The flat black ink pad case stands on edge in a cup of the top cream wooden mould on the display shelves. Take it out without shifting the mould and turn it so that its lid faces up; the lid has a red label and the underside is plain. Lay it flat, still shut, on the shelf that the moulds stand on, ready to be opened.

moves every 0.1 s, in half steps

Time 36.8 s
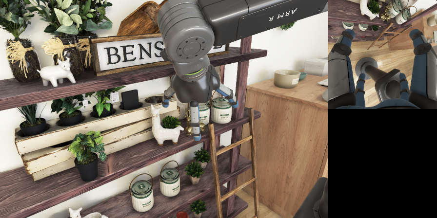C523 R518553380519573566597495477150t500414647i586500647m500586647r414500647e597492343

hold
R500500504502498500500t500506500i494500500m500494500r506500500
R499502508504496502500t500512500i489500500m500489500r511500500
R499506518505490506500t500511500i489500500m500489500r511500500
R498508530509482511500t500509499i490500499m500490499r510500499
R496512544515476513500t500506500i489500500m500489500r511500500
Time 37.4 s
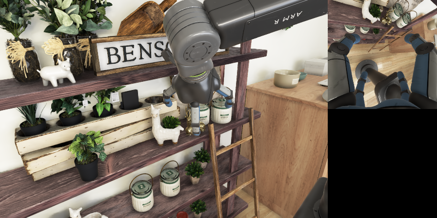C523 R518554384513571569599499483130t500427647i573500647m500573647r427500647e600492344

R494514554519470516500t500505500i489500500m500489500r511500500
R489516561521466516500t500505500i488500500m500488500r512500500
R487514563521464514500t500507500i489500500m500489500r511500500
R485514561523466510500t500508500i489500500m500489500r511500500
R483512559523468508500t500508500i488500500m500488500r512500500
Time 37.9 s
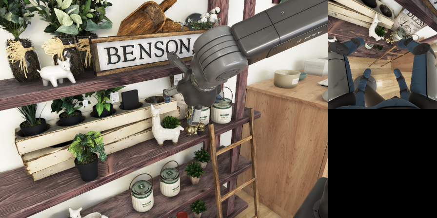C523 R515557397487559580599510509103t500437647i556500647m500556647r444500647e610492344

R481512555524470504500t500508500i488500500m500488500r512500500
R482510553522470500500t500509500i488500500m500488500r512500500
R482510551525470494500t500509500i488500500m500488500r512500500
R482508549525470492500t500510500i489500500m500489500r511500500
R484508549525468490500t500512500i494500500m500494500r506500500
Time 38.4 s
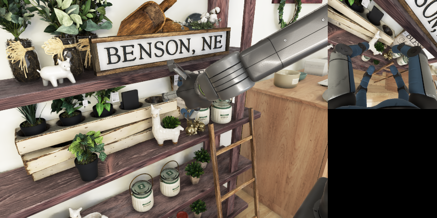C523 R510559409468544584594505533072t500451647i539500647m500539647r461500647e612493345

R488508549525466488500t500512500i495500500m500495500r505500500
R492510550527464484500i499500500m500499500r501500500
R496510550530462482500t500507498i486500496m500486496r514500496
R500510548532462483500t500503500i499500500m500499500r501500500
R506510545529462484500t500504499i495500499m500495499r505500499
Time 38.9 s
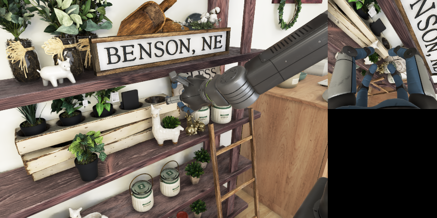C523 R507561421449531580581485557049t500464646i529500645m500529645r471500645e612493345

R509512541529462484500t500501501i506500502m500506502r494500502
R513512537527464486500i504500501m500504501r496500501
R513512533525466488500
R513510531523468490500
R515510531525468490500
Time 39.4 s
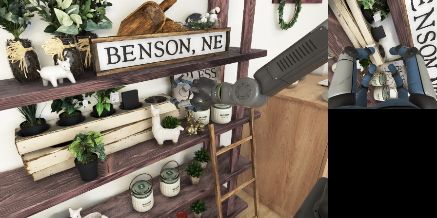C523 R509563428433522570562466570052t500465647i534500647m500534647r466500647e613493347

R515510531525466492500
R518512530525466494500
R518512530523466494500
R521512534525464494500
R525514542529456494500
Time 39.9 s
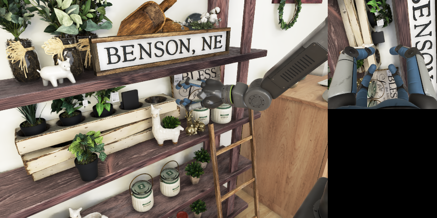C523 R513565435418515555541449576053t500465647i534500647m500534647r466500647e605492351

R526518548533450495500e359522561
R521522558530448496500e356540591
R511522567526452500500e374558612
R492518578518460503500
R473514582512470505500
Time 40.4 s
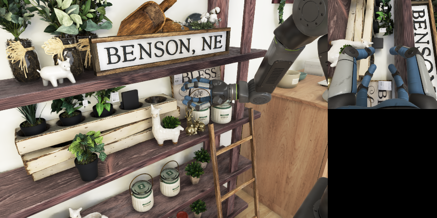C523 R516569449403507521511431572053t500465647i534500647m500534647r466500647e576502370

R459510585506476504500
R451508586502482504500
R445506582502484502500
R440506571500486502500
R437506559500488500500
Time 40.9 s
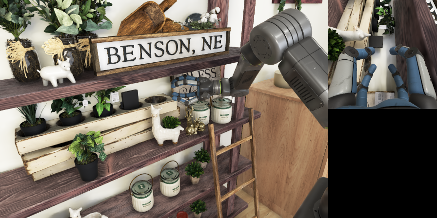C523 R505571467400505505500429571053t500465647i534500647m500534647r466500647e564517388

R434508547500488500500
R431508534502490500500
R432508526500490500500
R438506519500492498500
R451506516500494498500
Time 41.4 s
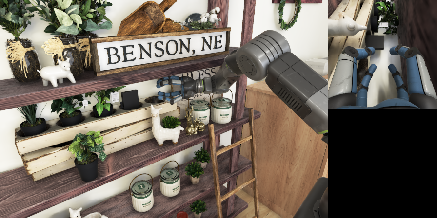C523 R490573475400505496494430571053t500465647i534500647m500534647r466500647e560529396

R465504509500496498500
R477504506500498500500
R488500503500498500500
hold
hold
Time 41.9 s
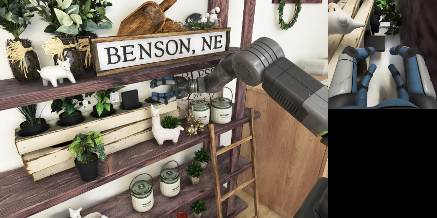C523 R485574477400506494491430570053t500465647i534500647m500534647r466500647e559532398

hold
R492502501
R484502505500498498500
R465506509500494498500
R453506512500492496500
R443510513500492496500
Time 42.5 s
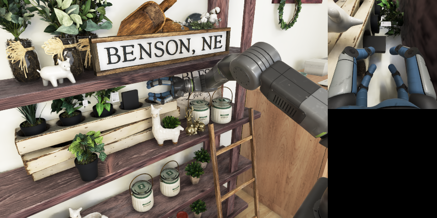C523 R479574478401507491488430570053t500465647i534500647m500534647r466500647e558536400

R443508511500494494500
R448508504500496494500
R454506494500498494500t500503500i497500500m500497500r503500500
R461504487502498496500t500504499i495500499m500495499r505500499
R467506483502500496500t500509497i487500496m500487496r513500496
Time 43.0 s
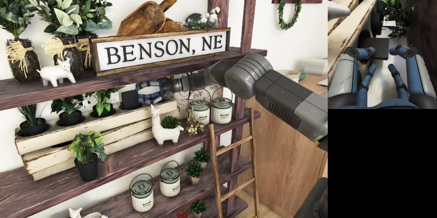C523 R468576478402512487483430569048t500468647i532500647m500532647r468500647e555543402

R473506484500500496500t500504500i496500500m500496500r504500500
R479504486500500496500t500503501i497500501m500497501r503500501
R487504491t500501502i499500502m500499502r496500502
R491504493t500504501i496500501m500497501
Rt500505500i495500500m500495500
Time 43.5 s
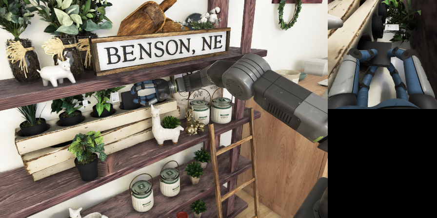C523 R464577475402514487481430569036t500474647i525500647m500525647r472500647e553543400

R500504500t500506500i494500500m500495500
Rt500506500i499500500m500499500
R500506500t500505500
R500504500
Rt500508496i486500494m500484493r512500495
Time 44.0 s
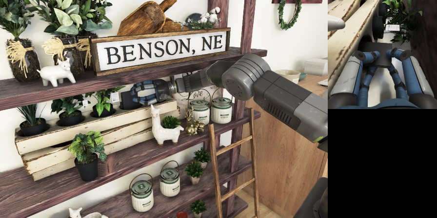C523 R463578475402514487481430569029t500481647i523500647m500525648r471500647e553543400

Rt500514492i475500487m500472486r524500489
Rt500520488i469501482m500465480r530500485
Ri476504485m501468481r526500487
Ri480507489r524500488
R500498500500500502500i482509489r523499488
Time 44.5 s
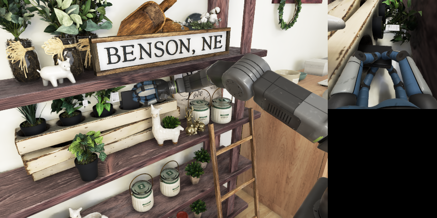C523 R464578475402514487481430569021t500484646i513495643m499520645r478501644e553543400

R502492500500502504500t500518489i482510489m501471483
R504482500499502508500r522498489
R504470498499502514500
R506462498499500518500i482512489
R508456499498502520500
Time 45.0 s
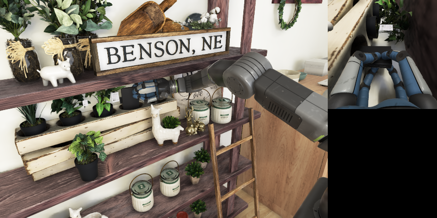C523 R464573475401506488487429570020t500484645i513495643m500520645r478501644e554541400

R512456501498502520500i482513488m499470482r521497489
R516462499499504518500
R532472499499504514500t500518488i482515488r522496489
R548482496499506510500
R568492498500508504500
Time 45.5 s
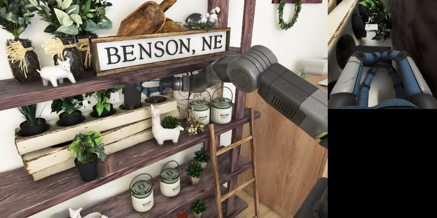C523 R470565475401493491498429571020t500484645i513496643m498520645r478500643e557536399

R585496495500510502500i483515489r521496490
R599500494500512500500
R603500492500512500500i483516489m502469481
R601500488502514500500
R595500486504514498500e520456474
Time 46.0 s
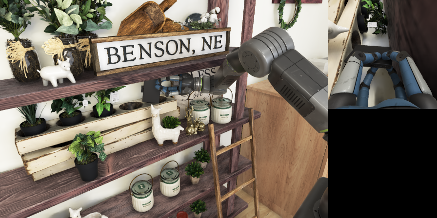C523 R489565474400493499505429570020t500484645i513496643m498520645r478500644e562525394

R584504477510516497500t499518489i483517489r522495489
R569506470519520493500
R554506458527522492500
R544508453531524489500t499518489i483518489m503468480
R536510449533524489500
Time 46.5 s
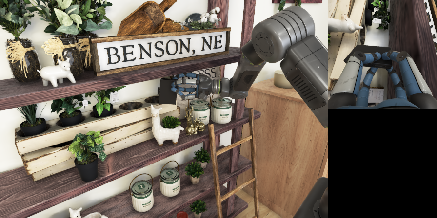C523 R507566467401496516512419557020t500484645i513496644m498520645r478500644e566514384

R532508448533524489500
R524506450535522487500
R514502451537518487500
R502500452539512485500
R494496453539510485500
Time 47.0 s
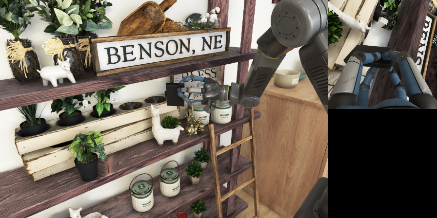C523 R512568456405499531511405530020t500484645i513497644m497520645r478499644e571504371

R488494455540508483500
R484492455540506483500t499518489m505468480r521496490
R484492455542506483500t499518489
R482492454542506483500t499518489
R476496452542506483500t499518489
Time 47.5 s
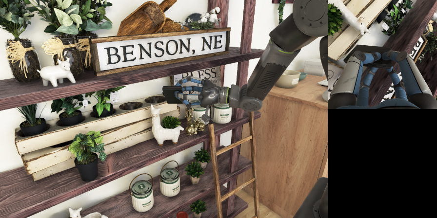C523 R509566446407500536499400498021t500484645i513497644m497520645r478500644e576499362

R464498449540506481500t499518489
R449502442540508481500t499518489
R435504438540510481500t498518489
R423508433540510481500t498518488m506468479
R417510433538510481500t498519488
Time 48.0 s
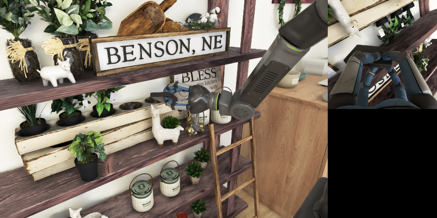C523 R497567433409501542484407467021t500484645i513497644m498520645r478500644e580496354

R415514433538510481500t498519488m506468480
R417520435536510483500t498519488
R426536444533510485500t498519488
R440554453527510488500t498519488
R454580468519512492500t498519488
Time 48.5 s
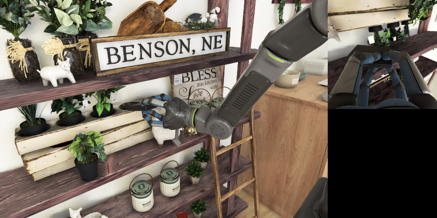C523 R480573419413500549470421446021t500484645i513497644m498520645r478500644e570500346

R466600477512512495500t498519488
R473616486508512497500t498519488i484518489
R477620490508510499500t498519488m507469480
R477622490506510498500t498519488
R479620490506512498500t498519488
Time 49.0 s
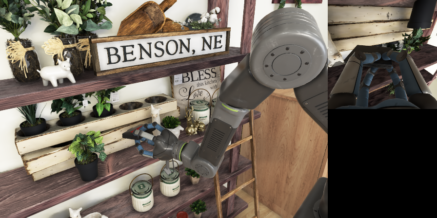C523 R473598416418498557463427443021t500484645i513497644m498520645r478500644e544518342

R481612488506510498500t498519488
R483598491504510498500t498519488
R487572493504506498500t498519488m507469481
R490548495t498519488
R496524498502502500500t498519488
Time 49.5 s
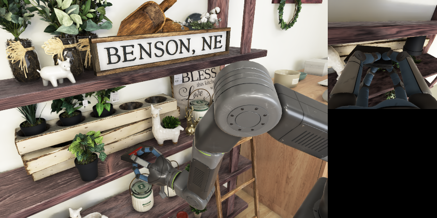C523 R470618414421496562458429443021t500484645i513497644m498520646r478500644e531537340

R498510498500502500500t498519488
Rt498519488r520495491
Rt498519488
Rt498519488
Rt498519488
R500502502t498519488
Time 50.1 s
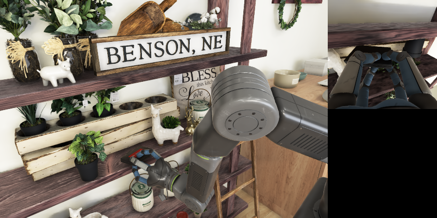C523 R469619414422496562458429443021t500484645i513497644m498520646r478500644e530538339

R498508506t497519488
R493516507t497519488
R493522509t497519488
R493522509t497519488
R495520510t497519488
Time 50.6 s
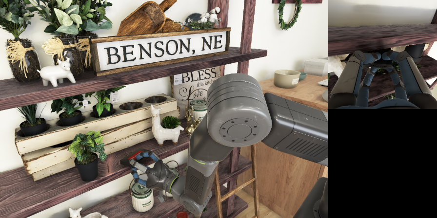C523 R468623415422496562458429443021t500484645i513497644m498520646r478500644e529542341

R498514506t497519488
R500508502t498515491i486511492m506475486r515497494
R500504500t499505498i495503498m502491497r505498499
Rt500499500i500501500m499500500r500499500
Rt500499500i501501500m499501500r499499500
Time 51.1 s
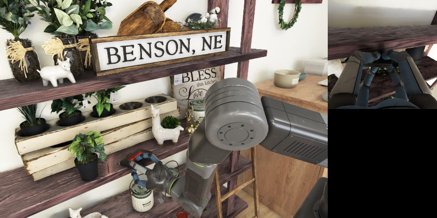C523 R468625416422496562458429443024t500482646i514496644m499522646r477500644e528544341

Rt500499499i502501500m499502500r499499500
Rt500499499i503501500m500502500r498499500
Rt500493500i509502501m500506500r494499501
Rt500488500i516504501m501508500r487499501
Rt500488501i514503502r488500502
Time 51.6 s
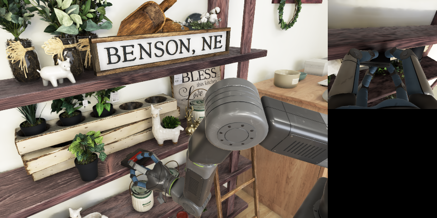C523 R468625416422496562458429443038t500474645i525498645m499528646r468500645e528544341

Rt500490501i509502501m501504500r494500501
Rt500492502r500500501
Rt500493502i501501501r503500501
Rt500493502m501500501r504500501
hold
Rt500493502
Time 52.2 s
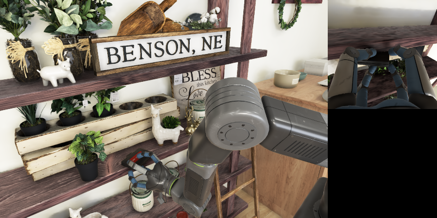C523 R468625415422496562458429443046t500469645i531500647m500531647r468500647e528543341

hold
Rt500490503i504500500m500504500r497500500
R506500500t500483502i510500500m500510500r491500500
R514500495t500480502
R527500486t500481501
R536502479
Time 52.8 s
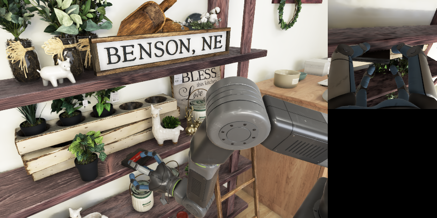C523 R471625414422497562458429443075t500449647i540500647m500540647r460500647e528543340

R540506479500500500500t500504500
R539514485498502498500t500510500
R534526499498506498500
R525534510496510496500
R512530521496512496500
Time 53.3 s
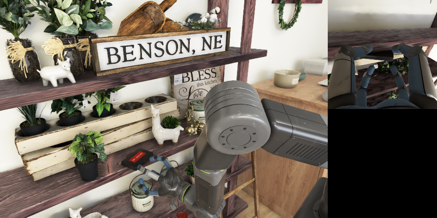C523 R479630413424499566454429446067t500458647i541500647m500541647r460500647e528544339

R498522522498514498500t500501500
R484510525498516500500
R476506524500518500500
R472500526500520500500
R470500526500520500500
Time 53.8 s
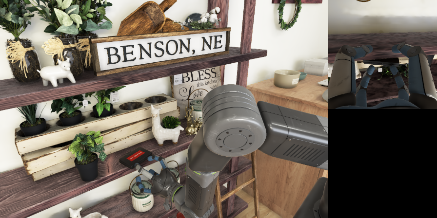C523 R475632419434500575447429453066t500459647i541500647m500541647r460500647e527546340

R470500526500518500500
R472500524500518500500
R478500518498514500500
R483500515498510500500
hold
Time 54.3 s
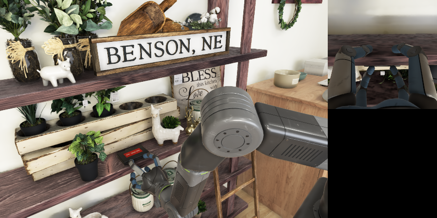C523 R470632424443500582442429460066t500459647i541500647m500541647r460500647e526548342

hold
hold
R505498492t500499500i502500500m500502500r498500500
R511498485
R523496468500502500500t500493500i507500500m500507500r493500500
R532496452t500499500i502500500m500502500r498500500
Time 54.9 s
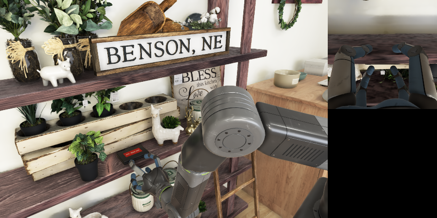C523 R471631422443500582442429460069t500458647i542500647m500542647r458500647e527547341

R541496435t500495500i506500500m500506500r494500500e510478471
R548496430502500498500t500499500i502500500m500502500r498500500e511478469
R548494426t500493500i507500500m500507500r493500500e513478467
R548494430t500499500i501500500m500501500r498500500
R537496443t500494500i506500500m500506500r494500500
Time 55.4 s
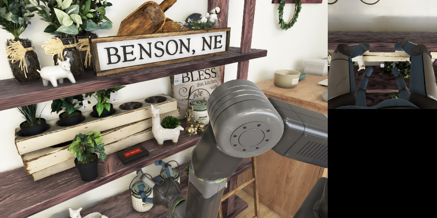C523 R482630406443500582441430460083t500450647i549500647m500549647r451500647e529542333

R525498462t500490499i510500499m500510499r490500499
R514498481t500485499i515500499m500515499r485500499
Rt500483500i518500500m500518500r482500500
Rt500483500i519500500m500519500r481500500
Rt500484500i519500500m500519500r481500500
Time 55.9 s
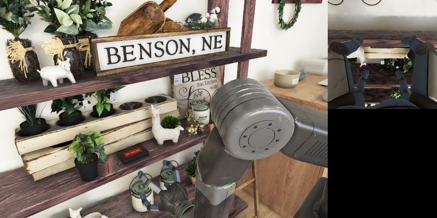C523 R486630401443500582441430460123t500430647i569500647m500569647r431500647e530541330

Rt500486501i517500500m500517500r483500500
hold
Rt500493500
Rt500496499
Rt500499499
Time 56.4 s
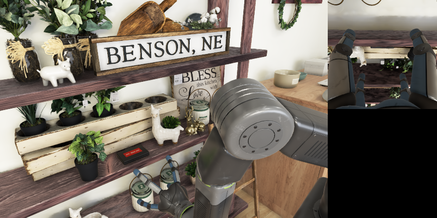C523 R485630401443500582441430460150t500414647i586500647m500586647r414500647e530541330

hold
hold
hold
hold
hold
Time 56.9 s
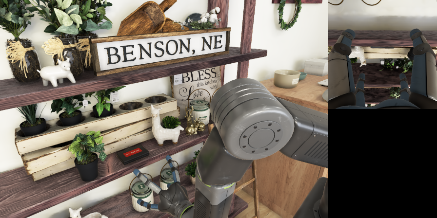C523 R485630401443500582441430460150t500415647i586500647m500586647r414500647e530541330

hold
hold
hold
hold
hold
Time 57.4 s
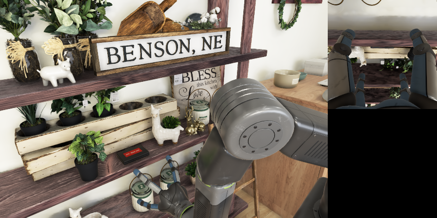C523 R485630401443500582441430460150t500415647i586500647m500586647r414500647e530541330

done
